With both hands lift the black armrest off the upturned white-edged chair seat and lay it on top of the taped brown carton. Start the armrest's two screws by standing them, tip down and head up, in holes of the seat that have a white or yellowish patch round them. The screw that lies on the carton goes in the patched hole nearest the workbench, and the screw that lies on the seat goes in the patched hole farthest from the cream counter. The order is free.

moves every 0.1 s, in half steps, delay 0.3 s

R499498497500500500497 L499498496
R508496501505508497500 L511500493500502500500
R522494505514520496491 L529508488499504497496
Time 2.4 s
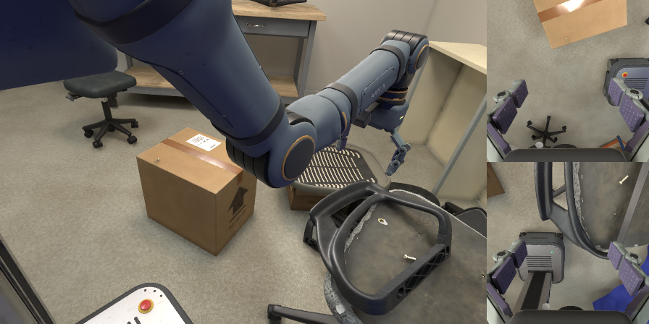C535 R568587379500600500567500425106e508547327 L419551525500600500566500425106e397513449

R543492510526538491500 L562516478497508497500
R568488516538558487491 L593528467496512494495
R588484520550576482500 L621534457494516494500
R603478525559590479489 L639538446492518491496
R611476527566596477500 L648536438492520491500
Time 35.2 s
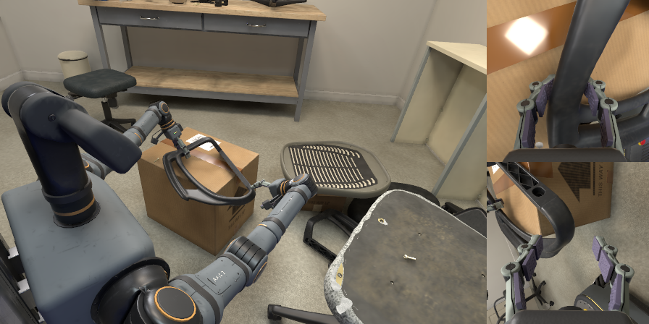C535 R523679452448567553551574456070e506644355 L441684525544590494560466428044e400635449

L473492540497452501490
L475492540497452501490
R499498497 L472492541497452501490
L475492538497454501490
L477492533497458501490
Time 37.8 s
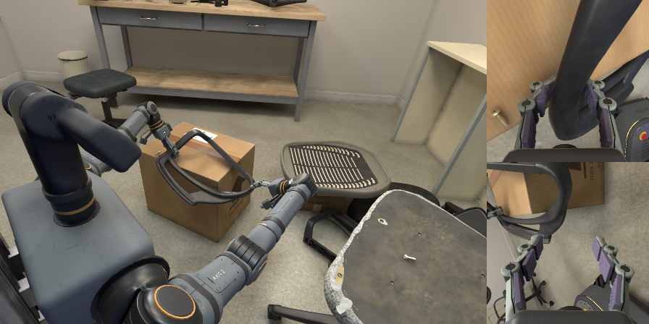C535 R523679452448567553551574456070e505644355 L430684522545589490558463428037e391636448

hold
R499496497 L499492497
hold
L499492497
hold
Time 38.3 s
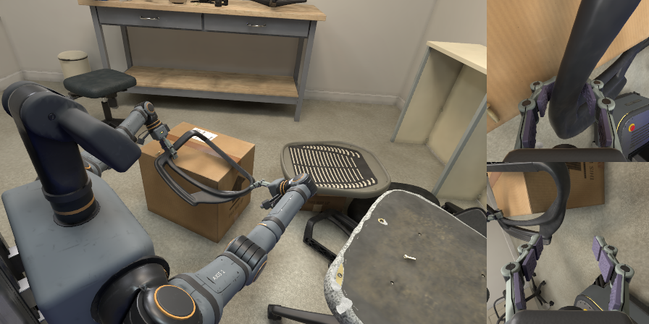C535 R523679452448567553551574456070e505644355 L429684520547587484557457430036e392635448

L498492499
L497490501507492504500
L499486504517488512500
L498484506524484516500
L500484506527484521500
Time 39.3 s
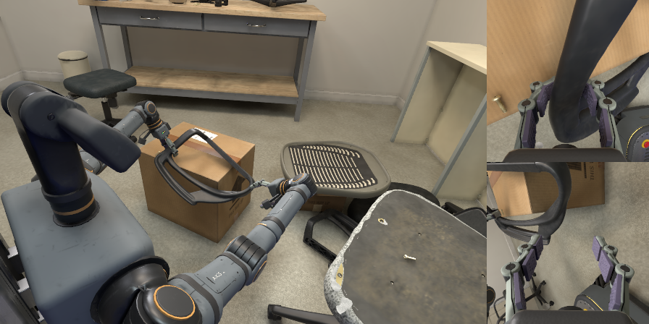C535 R523679452448567553551574456070e505644355 L429681522539592503566474429037e382639444

L505486512524490518500
L505488512520492515500
L506490513515496511500
L506490513510500507500
L506490513506502506500
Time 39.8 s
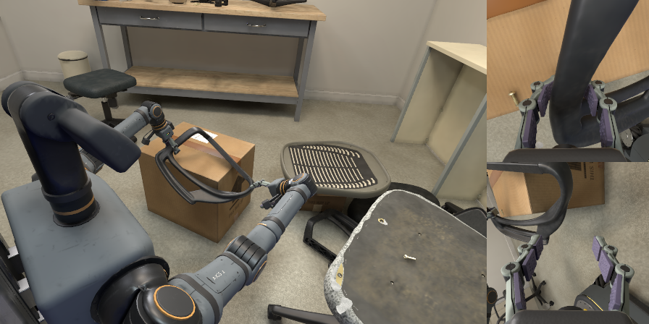C535 R523679452448567553551574456070e505644355 L430679524526594521572496431037e377641442

L506490513506502506500
L506492513507502504500
L508492513507504504500
L506492513505504504500
L509492511505502504500
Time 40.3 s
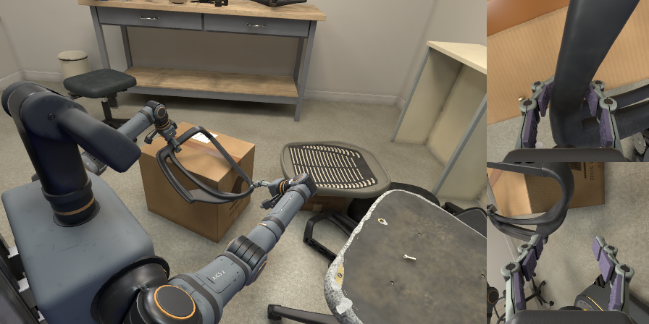C535 R523679452448567553551574456070e505644355 L432678527522594527570505428036e381642442

L507492511504502506500
L507494511504502506500
L506494513504502506500
L506494513504502506500
L508494513507502504500
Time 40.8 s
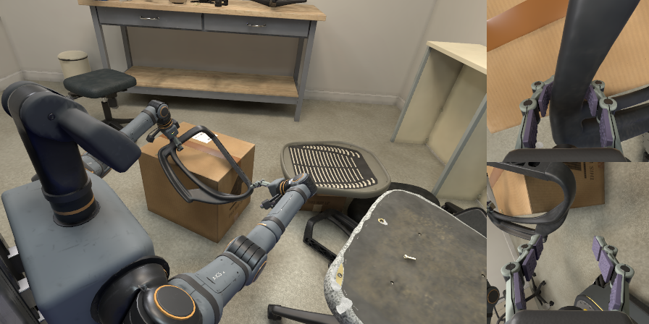C535 R523679452448567553551574456070e505644355 L433678529521593529566509425036e384643443

L508494513507504504500
L509494511505504504500
L508494513505504504500
L508494513504504506500
L508494513504504506500
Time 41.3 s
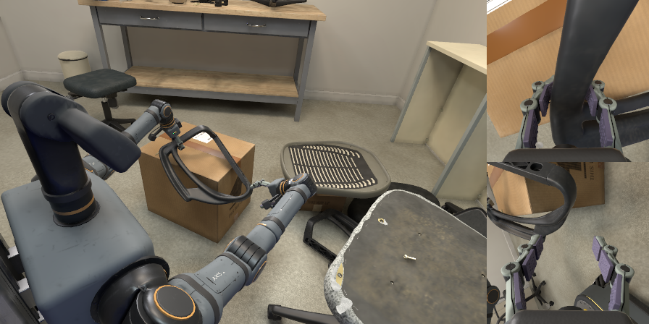C535 R523679452448567553551574456070e505644355 L435677532519593532562514423035e388644443

L508494513505504504490
L508496513507502504500
L508496513507502504500
L508496513505502504500
L508496513505502504500
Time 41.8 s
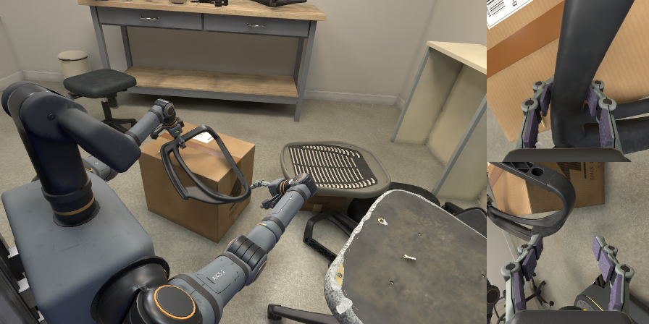C535 R523679452448567553551574456070e505644355 L436677535518592534559518421034e392644444

L506496514505500504500
L506496514507500504500
L506496514507500504500
L506498514507500504500
L506498514507500504500
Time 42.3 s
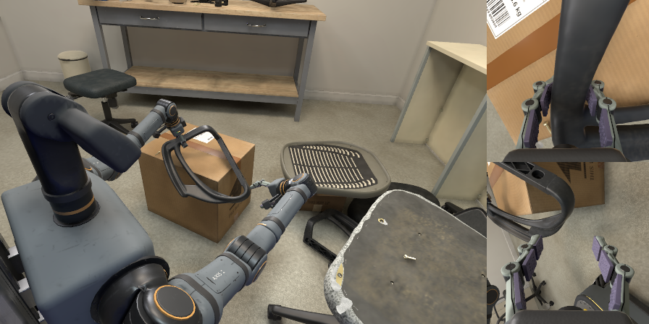C535 R523679452448567553551574456070e505644355 L438677537517592537556522420033e395643444

L506498514
L506498514507498504500
L506498514509498505500
L506498514509498505500
L506498514509498505500
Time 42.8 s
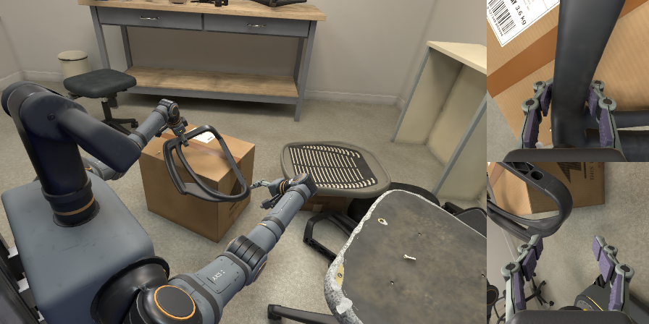C535 R523679452448567553551574456070e505644355 L439677541516591539553526419032e398643445

L506498514507500504500
L506500514507500504500
L506500514507500504500
L506498514509500505500
L506498514
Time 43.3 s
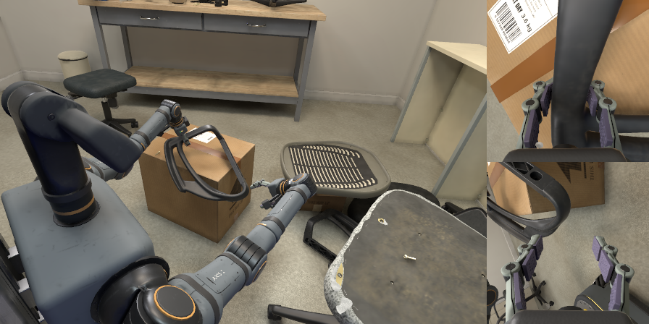C535 R523679452448567553551574456070e505644355 L440677543515589543551530419032e401642445

L506498514508500502500
L506500514508500502500
L504500514508498502500
L504502514
L504502514506498502500
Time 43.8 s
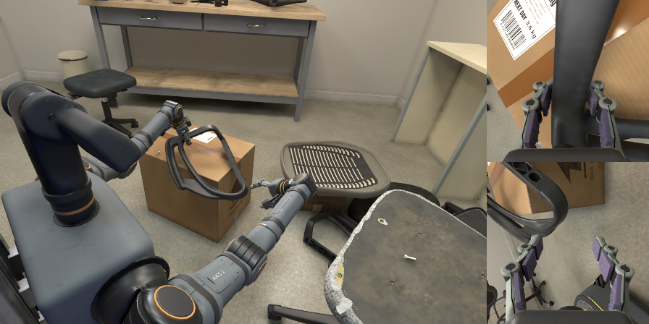C535 R523679452448567553551574456070e505644355 L441678546514588546548534419031e403642446

L504502514
L504502514505498504500
L505504512
L503506509
L503508509502496501500
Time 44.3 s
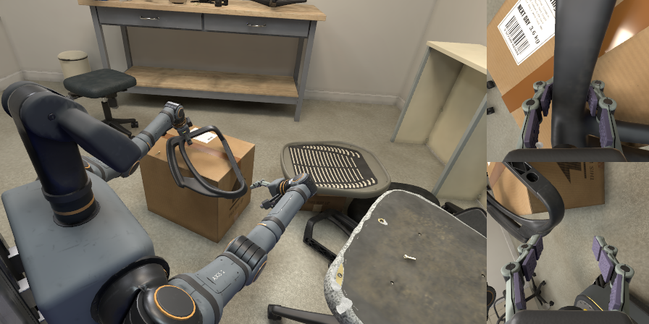C535 R523679452448567553551574456070e505644355 L442679549514587548547537420031e405641446

L503506511
L503506511
L503506511
L501508509
L501508509
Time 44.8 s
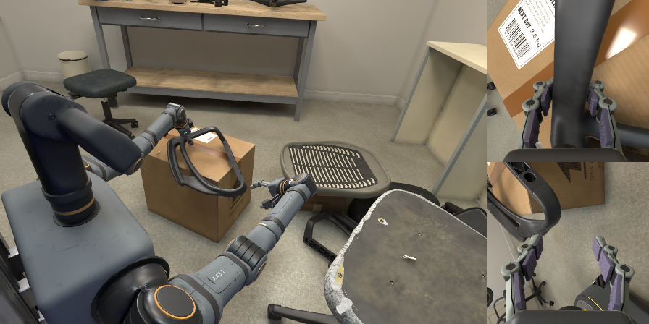C535 R523679452448567553551574456070e505644355 L443681551513586548546538420031e409639447

L502510507
L502508507
L501502503502496501500
hold
hold
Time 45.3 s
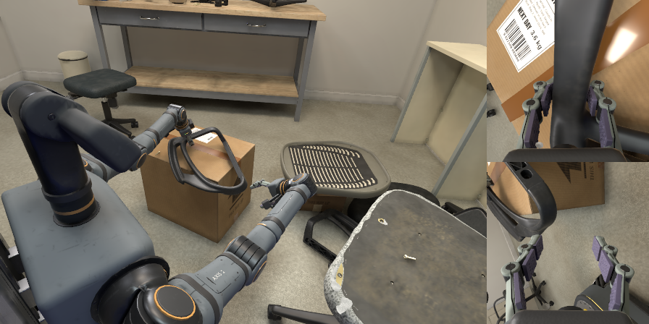C535 R523679452448567553551574456070e505644355 L443683554513586549546538420031e412634448

hold
L501498498500494500500
L502502501502484494500
L503504503502474488500
L503504505504464482500
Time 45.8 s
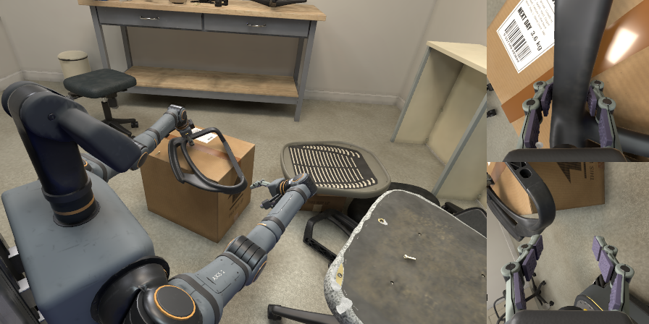C535 R523679452448567553551574456070e505644355 L443684554513586549547538420031e412634448

L502502507502462480500
L497500510503458478500
L495500509502456475500
L492496506502454475500
L491496501499458477500
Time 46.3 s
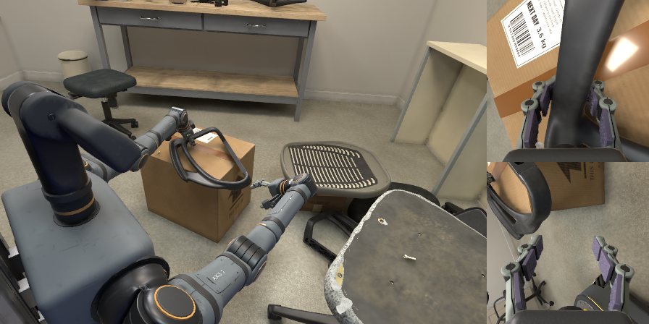C535 R523679452448567553551574456070e505644355 L444685555512584553561536429033e413635448

L489494496495462475500
L485494495495464475500
L485492493495466475500
L484494491495468475500
L487492489495472477500
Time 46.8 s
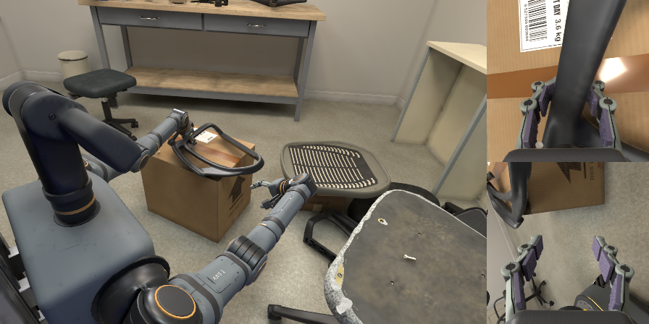C535 R523679452448567553551574456070e505644355 L442686557507583556585525453033e413636447

L487494489495474477500
L487492489492476479500
L487494489492474479500
L487494489492476480500
L486494491493476481500
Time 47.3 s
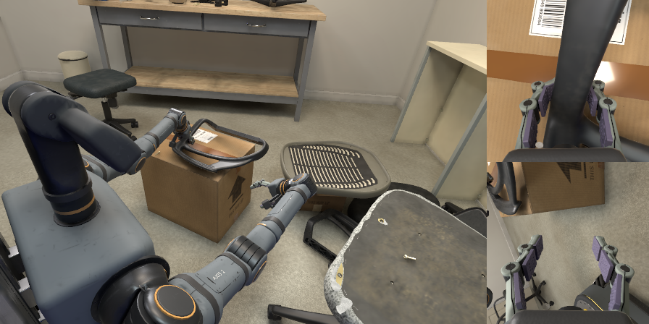C535 R523679452448567553551574456070e505644355 L439686556506584554595512470033e410638447

L486494491493478481500
L487494489493478481500
L487494489493478481500
L487494489493478481500
L484496491493478483500
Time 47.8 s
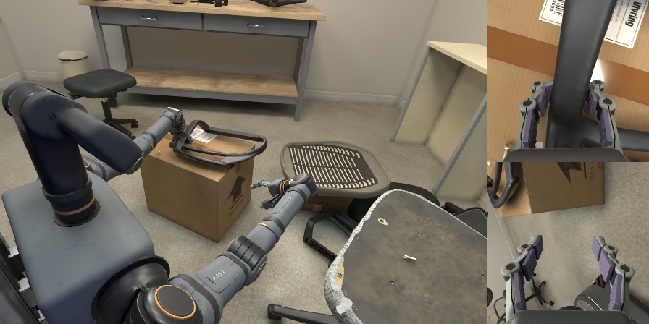C535 R523679452448567553551574456070e505644355 L436686554507586550599501484032e408638447

L485494489493478483500
L485494489492478485500
L488496492494482487500
hold
hold
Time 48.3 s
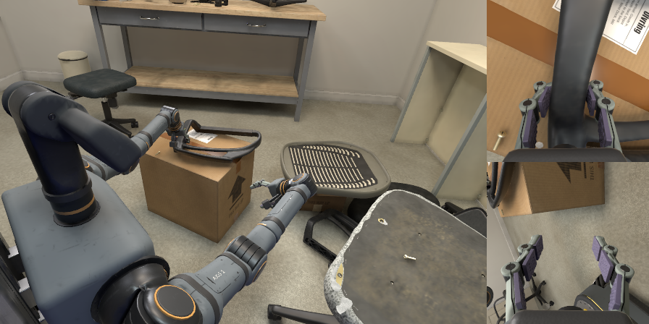C535 R523679452448567553551574456070e505644355 L434686552510588547599490499030e405639447

hold
L499494497502498494500
hold
hold
hold
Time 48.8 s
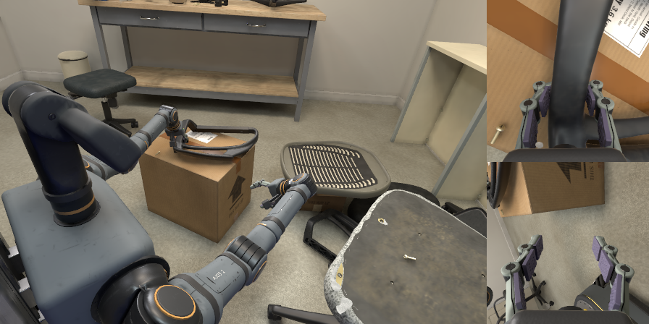C535 R523679452448567553551574456070e505644355 L433686552510588546599487503030e405638447

L501494498501498496527
L501496498501498498500
hold
hold
hold
